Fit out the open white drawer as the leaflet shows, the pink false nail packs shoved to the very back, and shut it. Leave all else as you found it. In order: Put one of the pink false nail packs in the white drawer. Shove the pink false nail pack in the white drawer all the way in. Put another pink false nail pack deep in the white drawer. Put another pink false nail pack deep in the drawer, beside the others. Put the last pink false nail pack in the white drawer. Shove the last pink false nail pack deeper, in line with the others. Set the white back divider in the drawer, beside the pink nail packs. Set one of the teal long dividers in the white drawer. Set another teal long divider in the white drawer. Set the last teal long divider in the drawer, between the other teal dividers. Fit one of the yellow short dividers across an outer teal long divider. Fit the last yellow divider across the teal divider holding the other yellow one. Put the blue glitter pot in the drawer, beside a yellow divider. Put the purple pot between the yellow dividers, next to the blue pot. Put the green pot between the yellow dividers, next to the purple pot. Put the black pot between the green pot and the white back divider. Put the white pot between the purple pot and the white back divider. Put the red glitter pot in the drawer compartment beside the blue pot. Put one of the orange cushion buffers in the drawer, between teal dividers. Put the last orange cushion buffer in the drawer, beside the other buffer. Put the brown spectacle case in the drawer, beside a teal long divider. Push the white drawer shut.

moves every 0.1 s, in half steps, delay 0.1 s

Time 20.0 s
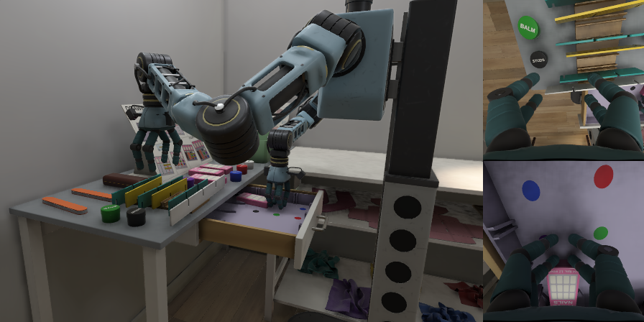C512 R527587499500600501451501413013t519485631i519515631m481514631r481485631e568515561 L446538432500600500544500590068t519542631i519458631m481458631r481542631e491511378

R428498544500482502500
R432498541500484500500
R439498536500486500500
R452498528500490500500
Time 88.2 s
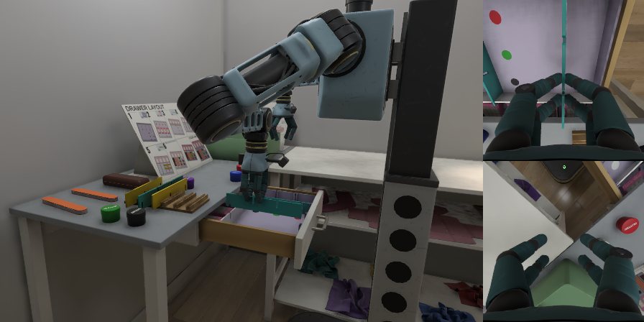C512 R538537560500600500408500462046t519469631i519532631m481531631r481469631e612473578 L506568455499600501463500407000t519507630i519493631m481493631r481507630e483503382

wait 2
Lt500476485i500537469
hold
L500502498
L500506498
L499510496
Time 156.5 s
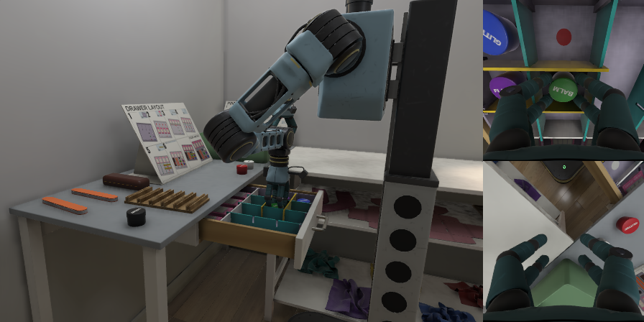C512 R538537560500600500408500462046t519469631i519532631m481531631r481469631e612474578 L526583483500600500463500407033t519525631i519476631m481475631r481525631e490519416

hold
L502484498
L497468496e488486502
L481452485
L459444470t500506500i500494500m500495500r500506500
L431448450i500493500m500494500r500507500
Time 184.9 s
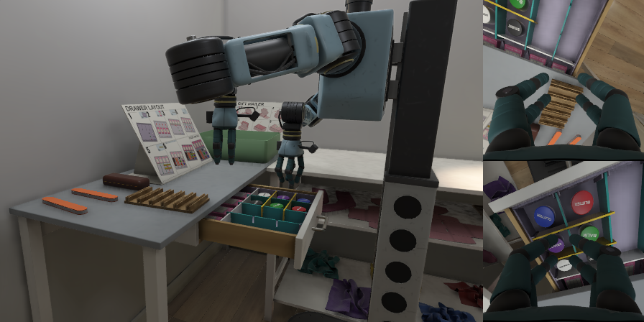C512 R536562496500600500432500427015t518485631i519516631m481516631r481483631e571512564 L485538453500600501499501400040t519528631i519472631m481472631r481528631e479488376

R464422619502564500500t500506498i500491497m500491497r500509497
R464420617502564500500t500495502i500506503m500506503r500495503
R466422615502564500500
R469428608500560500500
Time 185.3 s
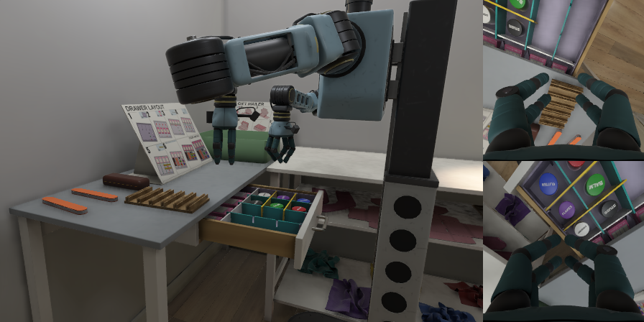C512 R530549516500600500410500456003t519489630i519509629m481509629r481490629e580501574 L485538453500600501499501400040t519528631i519472631m481472631r481528631e479488376

R475442587500548500500
R481458562500534500500
R489476534502520500500
R496488515
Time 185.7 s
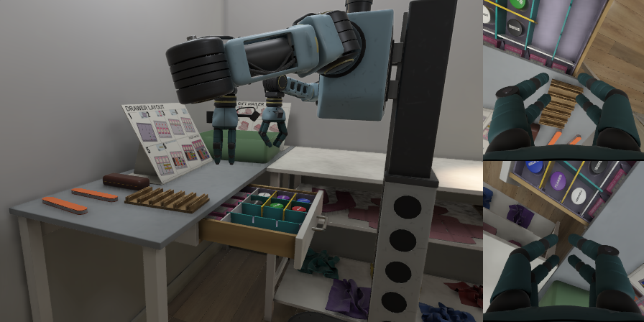C512 R526539532500600499401500484013t518485631i519515631m481515631r481486631e586493578 L485538453500600501499501400040t519528631i519472631m481472631r481528631e479488376

hold
hold
hold
hold
B498503494
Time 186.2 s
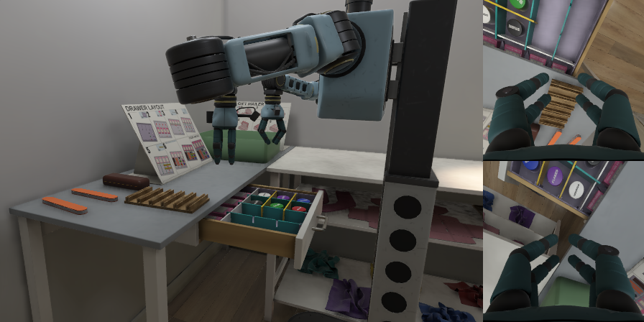C512 R525538534500600500401500488013t518485631i519515631m481515631r481486631e586493578 L485538453500600501499501400040t519528631i519472631m481472631r481528631e479488376

B496509484
B493516472
B490523462
B488529452
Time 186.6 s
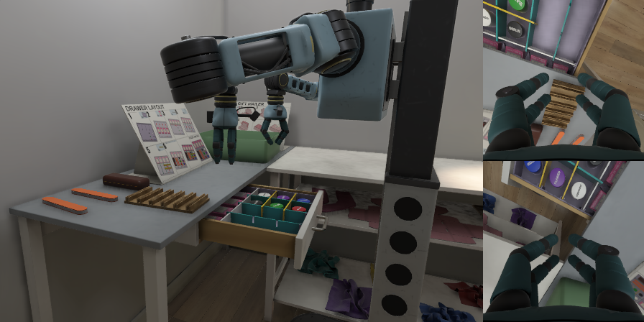C512 R529538533500600500400500493013t518485631i519515631m481515631r481486631e591493574 L485538454500600501494501400040t519528631i519472631m481472631r481528631e476488377

B486534443
B485538435
B484541429
B483544424
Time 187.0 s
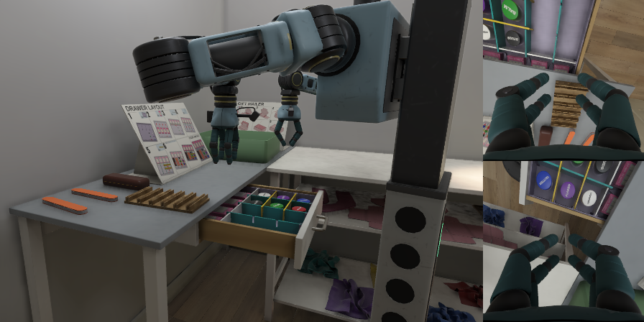C512 R541538524500600500400500509013t518485631i519515631m481515631r481486631e610493555 L485538453500600501478501402040t519528631i519472631m481472631r481528631e463488380

B482546422
B482546421
B482545422
B483544425
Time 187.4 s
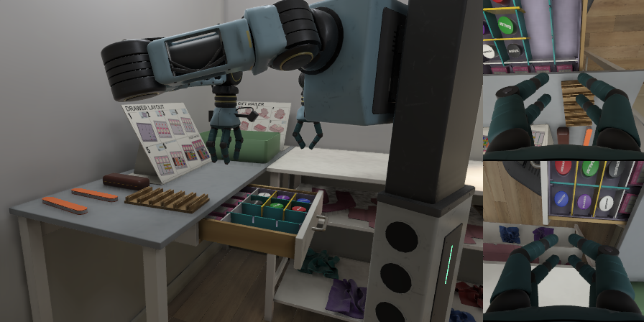C512 R556538511500600500405500532013t518485631i519515631m481515631r481485631e630493525 L486538455501600501456501410040t519528631i519472631m481472631r481528631e447488388

B484542430
B485538435
B486533442
L502498500500500502500 B488528451
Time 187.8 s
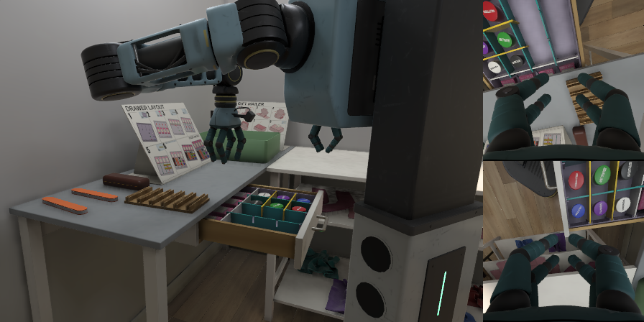C512 R566538495500600500414500552013t518485631i519515631m481515631r481485631e642493493 L486538455501600501438501422040t519528631i519472631m481472631r481528631e434488399

B490522462
B493516472
L502500500 B496510483
hold
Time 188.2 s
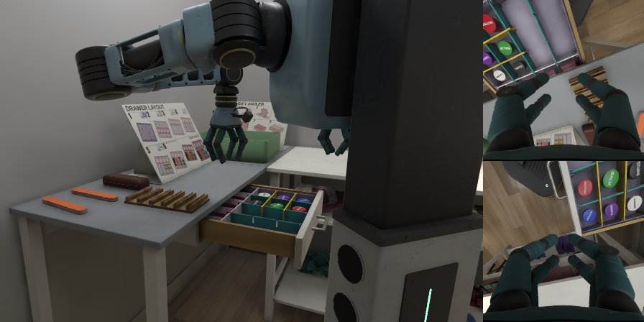C512 R571538485500600500421500562013t518485631i519515631m481515631r481485631e646493474 L486538456500600501429501430040t519528631i519472631m481472631r481528631e428488406

hold
hold
hold
hold
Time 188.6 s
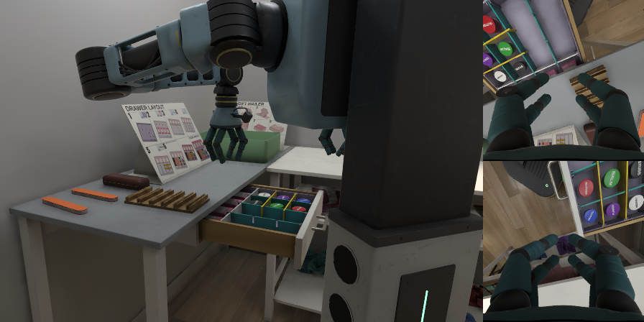C512 R571538485500600500422500563013t518485631i519515631m481515631r481485631e646493473 L486538456500600500428500431040t519528631i519472631m481472631r481528631e427488407

hold
hold
hold
L486502500500498500500
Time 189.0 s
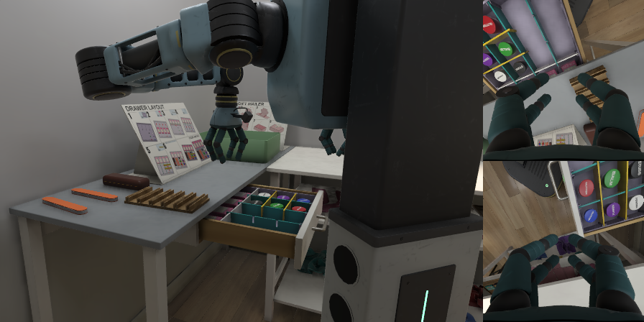C512 R571538485500600500422500563013t518485631i519515631m481515631r481485631e646493473 L486538456500600501428500431040t519528631i519472631m481472631r481528631e427488407

L467506499500496500500
L433512500500492500500
L401516504500488500500
L377520505500484500500
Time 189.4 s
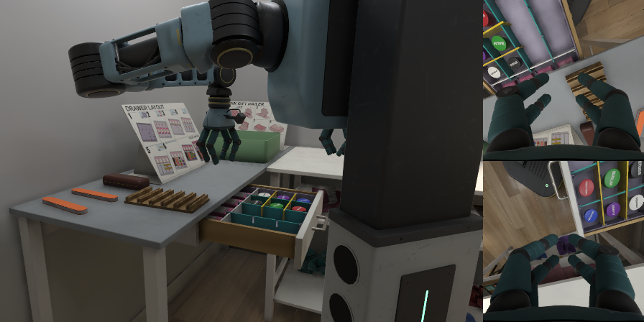C512 R572538485500600500422500563013t518485631i519515631m481515631r481485631e646493473 L479539457500600500430500429040t519528631i519472631m481472631r481528631e426487403

L365522505500484500500
L361524506500482502500
L361524504500482502500
L361524506500482502500
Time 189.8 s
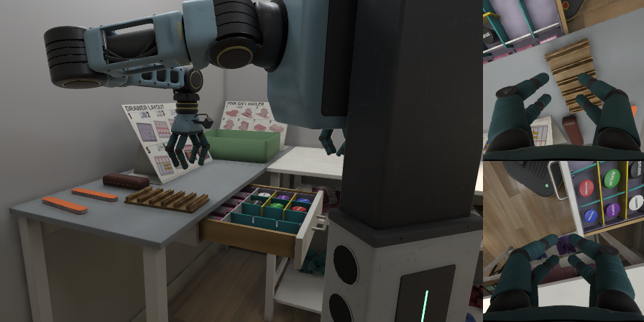C512 R571538485500600500422500563013t518485631i519515631m481515631r481485631e646493472 L457543458501600500437500422040t519528631i519472631m481472631r481528631e423483391

L359524506500484502500
L359524506500484502500
L359524506500482502500
L361524506500482502500
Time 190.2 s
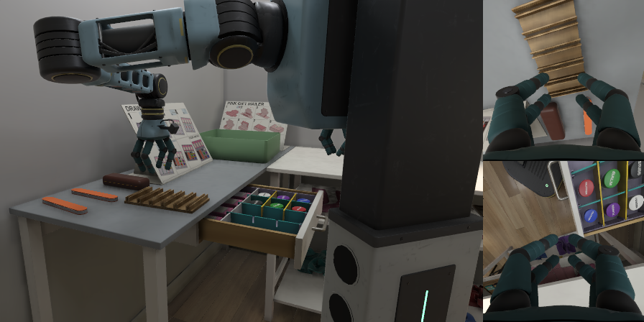C512 R571538485500600500422500563013t518485631i519515631m481515631r481485631e646493472 L433548459501600500445500416040t519528631i519472631m481472631r481528631e423480385

L363524506500482502500
L367524505500484502500
L375522506501484504500e501508534
L402518505501488504500
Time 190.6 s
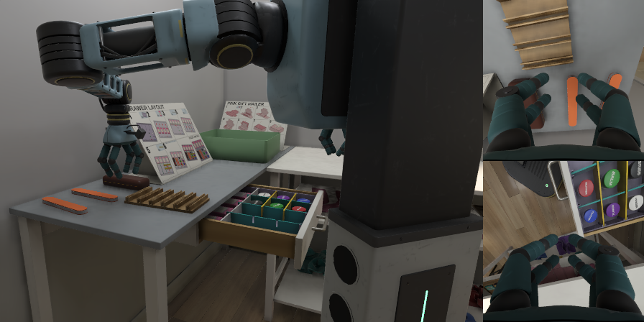C512 R571538485500600500422500563013t518485631i519515631m481515631r481485631e646493473 L409552461501600500454500411040t519528631i519472631m481472631r481528631e423482386

L430512503501492504500
L462506502
L486500500500498502500
L498498500
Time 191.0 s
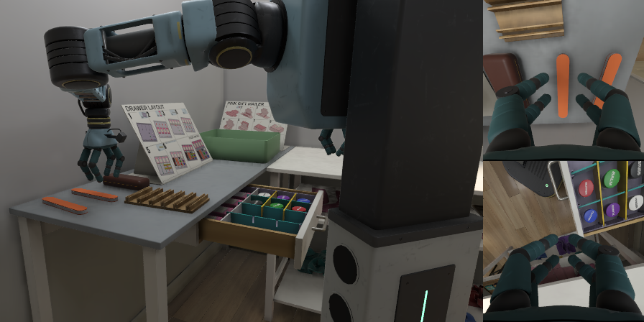C512 R571538485500600500422500563013t518485631i519515631m481515631r481485631e646493473 L397554461500600500458500409040t519528631i519472631m481472631r481528631e423483391

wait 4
L504498499
hold
hold
hold
L504510499
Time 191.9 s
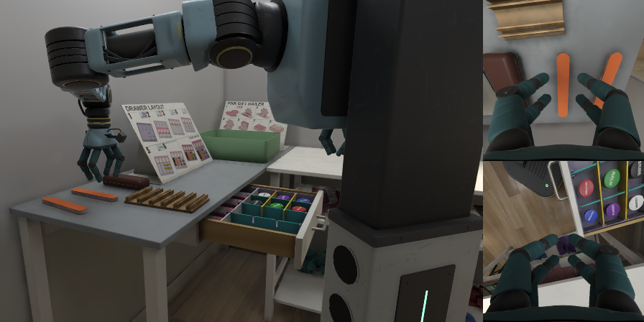C512 R571538485500600500422500563013t518485631i519515631m481515631r481485631e646493473 L397554462500600500458500409040t519528631i519472631m481472631r481528631e423483391

L506522499
L508540497
L508552497
L508556497t500496499i500505499m500505499r500495499
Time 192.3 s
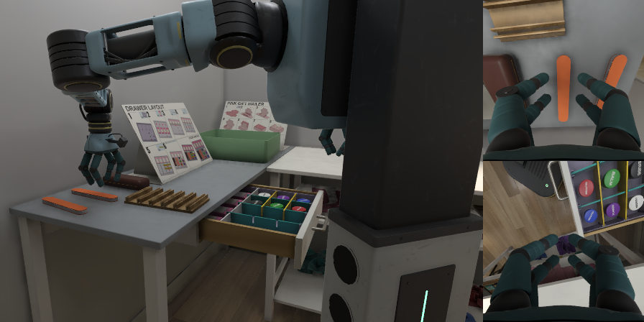C512 R571538485500600500422500563013t518485631i519515631m481515631r481485631e646493473 L398559461500600500458500409040t519528631i519472631m481472631r481528631e423484392

L506550499t500497500i500503500m500502500r500497500
L506540497t500497500i500504500m500505500r500496500
L504532497t500497501i500503501r500497501
L504520497t500496501i500504501m500504501r500497501
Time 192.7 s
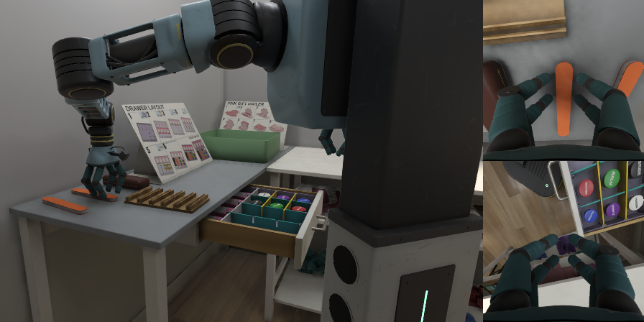C512 R571538485500600500422500563013t518485631i519515631m481515631r481485631e646493473 L399567461500600500458500409033t519524631i519475631m481476631r481524630e424487393

Lt500495500i500504500m500504500r500496500
Lt500494500i500505500m500504500r500495500
Li500505500m500504500r500495500
Lt500497499i500505499m500504499r500496499
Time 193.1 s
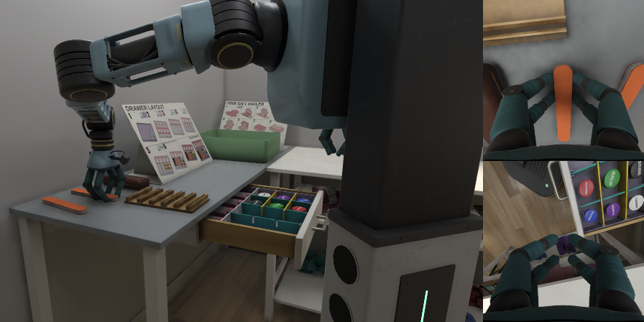C512 R571538485500600500422500563013t518485631i519515631m481515631r481485631e646493473 L399569461500600500458500409024t519519631i519479631m481480631r481520631e425488394

Lt500494497i500509497m500509497r500492497
Lt500492496i500514495m500513495r500488495
L500496500t500492497i500513495
L502482500
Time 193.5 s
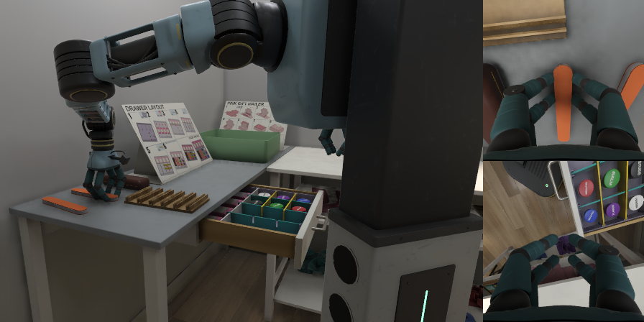C512 R571538485500600500422500563013t518485631i519515631m481515631r481485631e646493473 L399569461500600500458500409021t519518630i519481631m481481631r481519630e425488394

L502464500502500500500r500490497
L508444499
L522434499502498500500
L560448497504498497500
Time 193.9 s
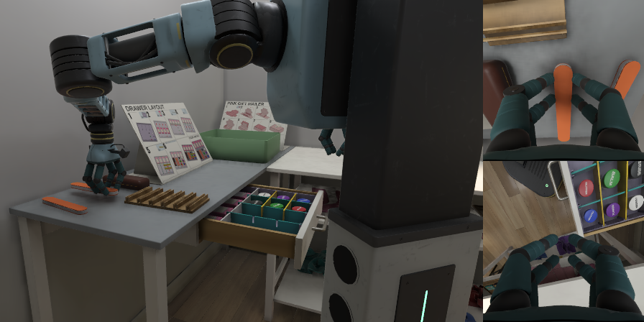C512 R571538485501600500422500563013t518485631i519515631m481515631r481485631e646493473 L399563461500600500458500409021t519518630i519481631m481481630r481519630e424486392

L599468498505498493500
L629486498507498491500
L643494497509498491500
L649498497509498491500
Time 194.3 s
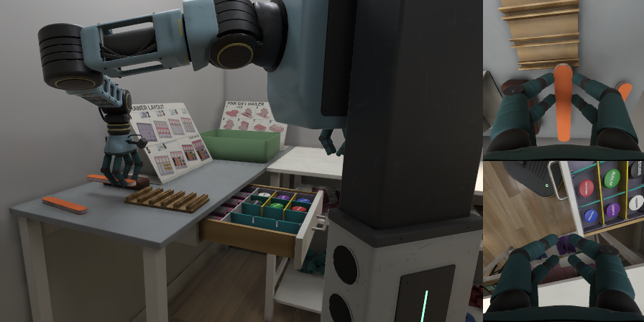C512 R571538485501600500422501563013t518485631i519515631m481515631r481485631e646493473 L415558461503600504460504409021t519518630i519481631m481481630r481519630e423483386

L652498498508498489500
L652500498508498489500
L652500498508498489500
L654500498510498488500e503512516
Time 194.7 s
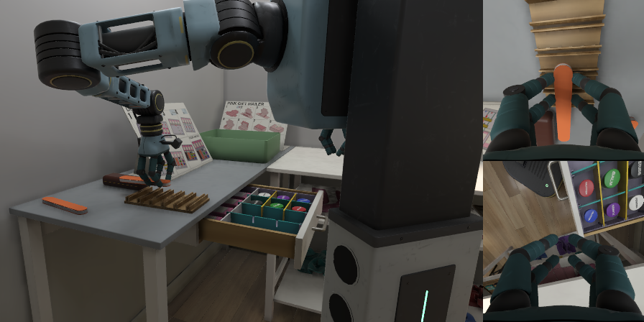C512 R571538485501600500422501563013t518485631i519515631m481515631r481485631e646493473 L440558461507599509461511408021t519518630i519481631m481481630r481519630e423482384

L654498498510498488500e501514522
L652498498510498486500
L651498496508498487500
L651498496508498489500
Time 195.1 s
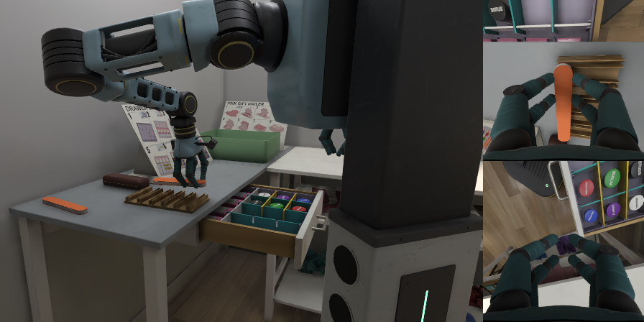C512 R571538485500600500422500563013t518485631i519515631m481515631r481485631e646493473 L465558461513598514463518409021t519518630i519481631m481481630r481519630e423485387

L651500496508498489500
L650500499508498489500
L650498499508498489500
L649498497508498489500
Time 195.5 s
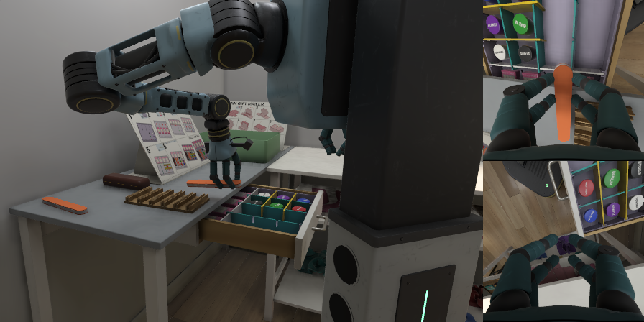C512 R571538485500600500422500563013t518485631i519515631m481515631r481485631e646493473 L491558461519596519466524409021t519518630i519481631m481481630r481519630e426493396

L649498497510498488500
L645498497511496490500e563562579
L639504496509498491500
L611526499507498491500
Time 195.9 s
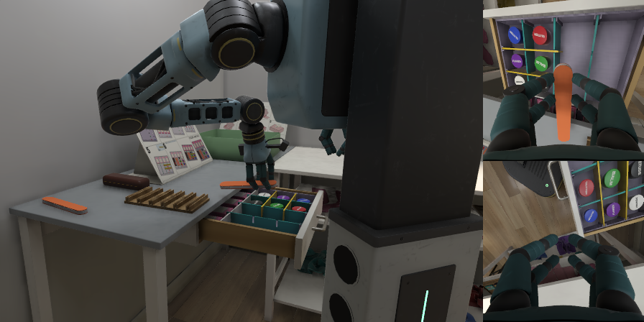C512 R571538485501600500422500563013t518485631i519515631m481515631r481485631e646493473 L516558461523594524469531410021t519518630i519481631m481481630r481519630e435504409

L577550498
L540560496503500495500
L516554497
L504536497
